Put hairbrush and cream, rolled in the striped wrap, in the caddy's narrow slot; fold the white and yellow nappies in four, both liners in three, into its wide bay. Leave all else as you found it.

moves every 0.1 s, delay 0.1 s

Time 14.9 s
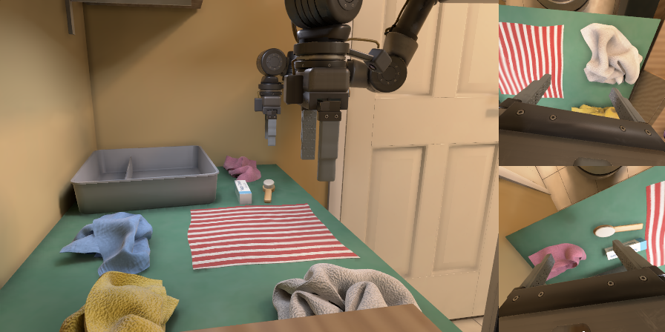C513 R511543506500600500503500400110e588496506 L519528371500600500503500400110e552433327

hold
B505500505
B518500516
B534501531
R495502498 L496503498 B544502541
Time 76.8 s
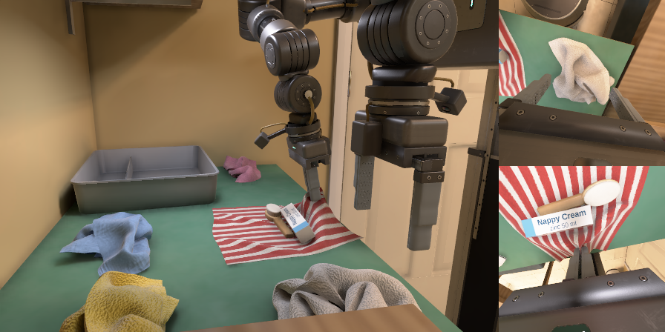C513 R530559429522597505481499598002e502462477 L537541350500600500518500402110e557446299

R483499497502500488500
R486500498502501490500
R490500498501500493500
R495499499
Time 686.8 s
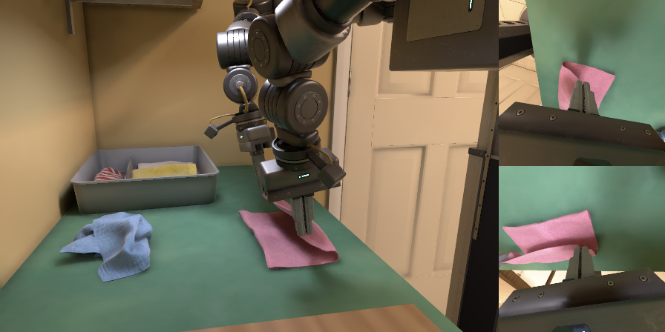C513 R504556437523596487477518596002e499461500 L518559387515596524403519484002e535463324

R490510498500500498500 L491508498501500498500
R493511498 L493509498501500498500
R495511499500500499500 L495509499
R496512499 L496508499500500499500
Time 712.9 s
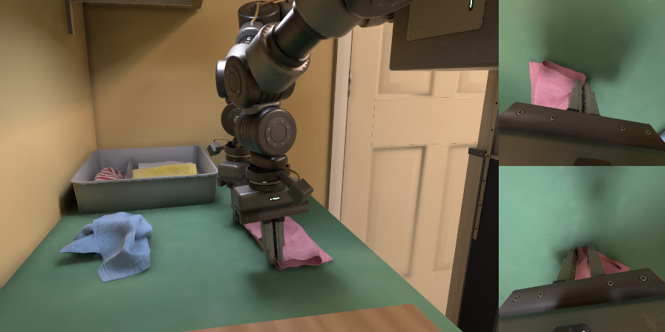C513 R492573435501600500549500587022e502468484 L507572387508600502404508473004e527468343

R500502499
R499502499500500501493
R499503499
R499503499500500501497
hold
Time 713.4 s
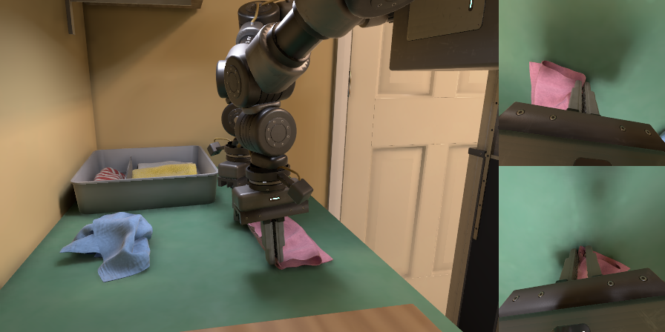C513 R492573435500600500549500587013e502468484 L507572387508600502404508473004e527468343

R499502499499500500496
hold
R499503499500501500497
hold
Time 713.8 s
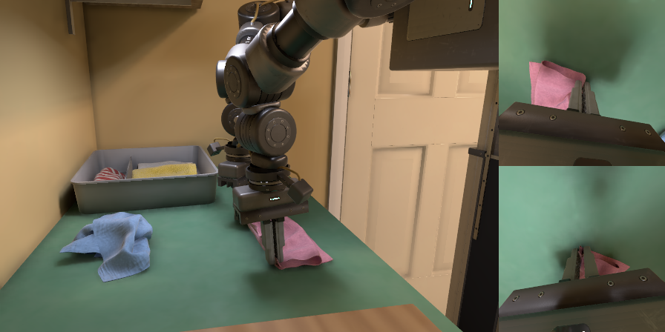C513 R492573435500600500549500587005e502468484 L507572387508600502404509473004e527468343

hold
hold
hold
hold
hold
hold
hold
hold
hold
hold
R500503500
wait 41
R500500500
hold
hold
hold
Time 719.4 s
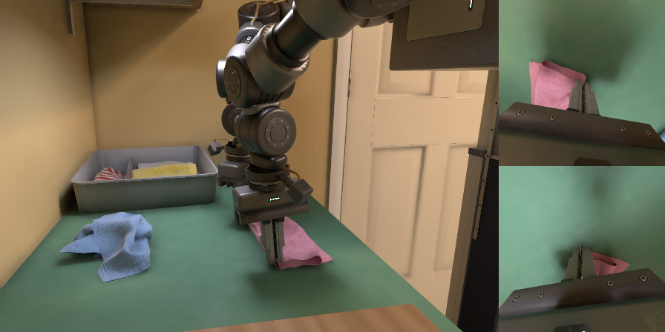C513 R492573435500600500550500587005e502468484 L507572387508600502404509473004e527468343

hold
R500497501500499500500 L501497499
R502493501 L501493500500500501500
R503487501500499500500 L503488500501500501500
R505484501500498500500 L504485501502500502500
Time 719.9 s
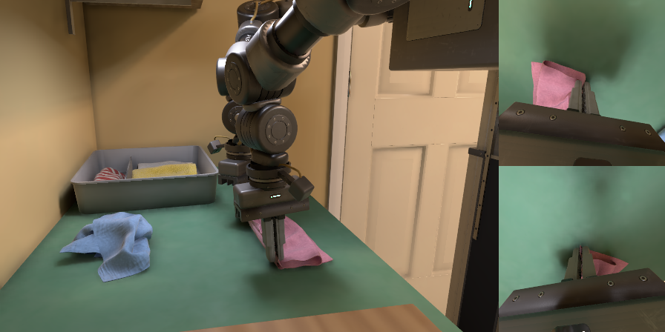C513 R492571435500600500549500587005e502467484 L507571387508600502404508473004e527467342

R505482501 L504483501502500502500
R505482501500498500500 L504482501502500502500
R505482501 L504482501502500502500
R506482501500498500500 L504482500502500502500
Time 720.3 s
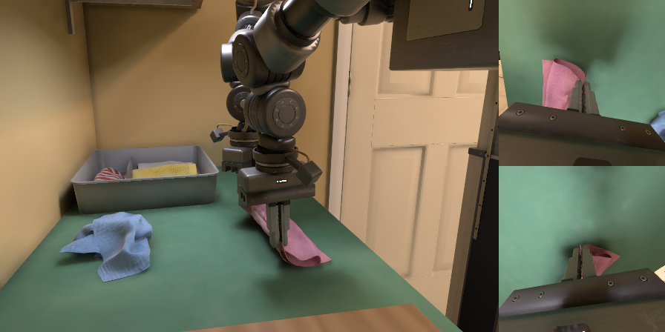C513 R494564435500600500547500588005e501462486 L509564387505600505404506474004e528463338

R506482501 L505483501502500502500
R505481501500498500500 L505483501502500501500
R504481502500498501500 L504481502502500502500
R503479504501498501500 L502480504503500502500
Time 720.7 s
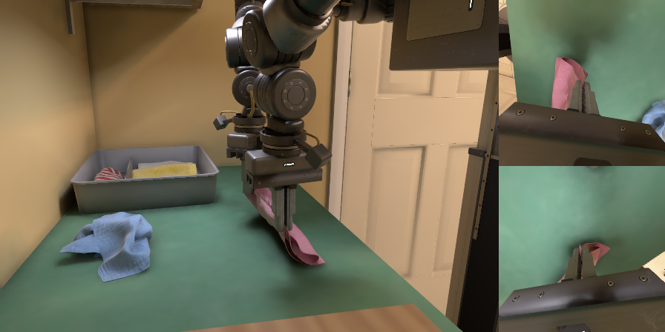C513 R496557435500600499545501589004e500458488 L510557388503600508404504474004e530460334

R502478506502498501500 L501478506503500503500e502485493
R501475508502498502500 L499475508503500504500e502482493
R500474510502498502500 L499474509503500505500
R500473510502499502500e499475506 L498473510503500505500
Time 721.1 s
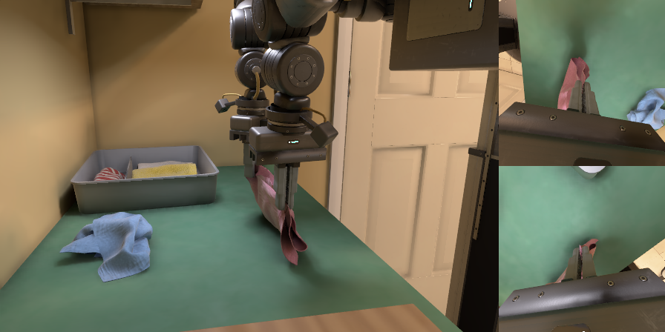C513 R497547438497600502542500591004e499449491 L510547390497599512404500474004e531452330

R499473510503499502500 L498473510504501505500
R500474510503499503500 L498473510504501505500
R500474510503498503500 L499474510504500505500
R499474510503498502500e502474504 L498474510503500505500
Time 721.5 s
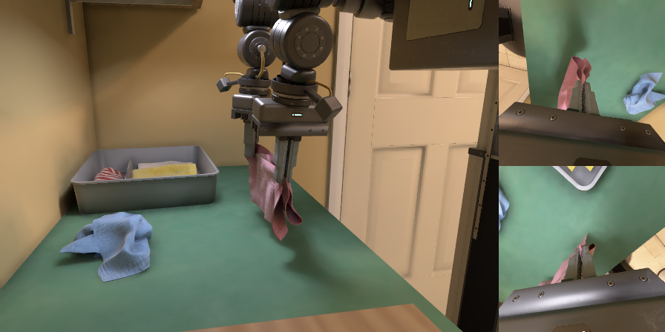C513 R497538442494600504541499591004e499442492 L510538394491598517403495474004e531448328

R499478509502498502500e503474502 L498478508502500504500
R499484507e504475499 L499484506502500503500
R500491504e503486498 L500491503
R500496501501500500500e501495499
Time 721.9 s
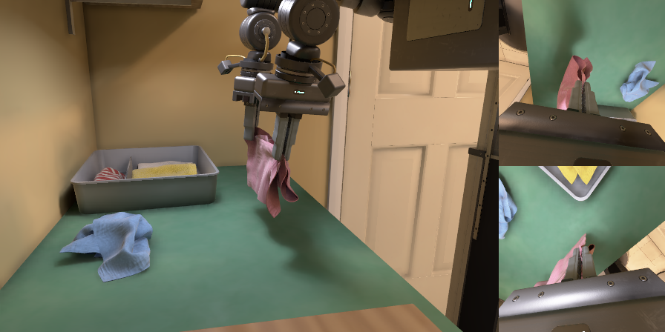C513 R496530445491599506539498592005e500431493 L509530397486597520404491474004e532443327

Re500500499
hold
hold
hold
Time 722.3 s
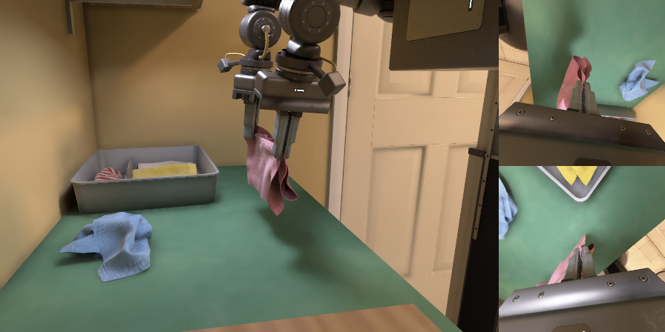C513 R496529445491599507540497592005e500431493 L509530397486597520404491474004e532443327

hold
hold
hold
hold
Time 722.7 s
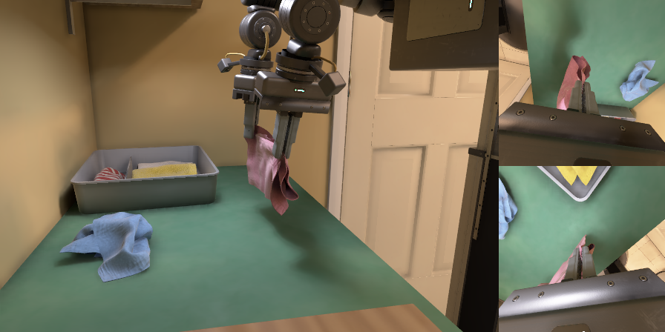C513 R496530445491599507540497592005e500431493 L509530397486597520404491474004e532443327

hold
hold
hold
hold
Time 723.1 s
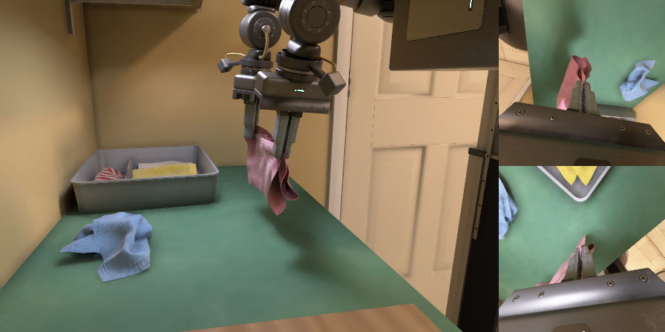C513 R496530445491599507539497592005e500431493 L509530397486597520404491474004e532443327

hold
hold
hold
hold
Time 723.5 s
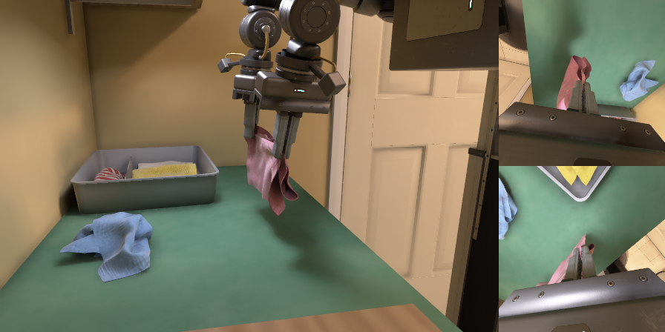C513 R496530445491599507539497592005e500431493 L509530397486597520404491474004e532443327

hold
hold
hold
hold
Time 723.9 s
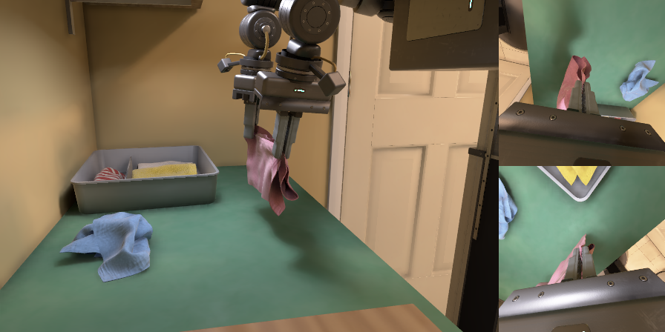C513 R496530445491599507539497592005e500431493 L509530397486597520404491474004e532443327

hold
hold
hold
hold
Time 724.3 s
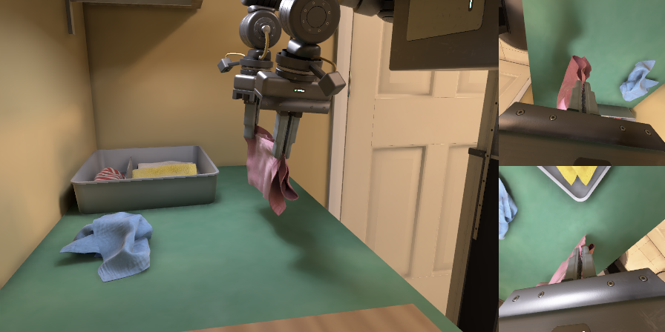C513 R496530445491599507539497592005e500431493 L509530397486597520404491474004e532443327

hold
hold
R498499506501500501500 L497498506501500502500
R495497513502500503500 L494496513501500503500
R491495523503499505500 L490495523502500504500
